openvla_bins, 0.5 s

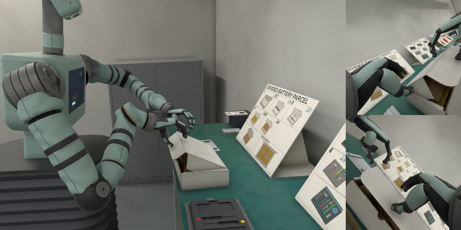R 17 88 1001, 48 80 36, 82 -56 15, 44, tips 12 11 104, 18 67 105, 4 68 105. L 53 56 1130, 33 87 -37, -77 48 42, 32, tips 12 -17 104, 18 -62 105, 4 -61 105. Base. Camera 463, -4 -97 -25

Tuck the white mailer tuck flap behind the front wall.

146 146 134 129 130 124 105 128 128 128 128 128 128 128 128 128 121 99 168 152 71 106 114 128 128 128 128 128 128 128 128 128 128 128 128
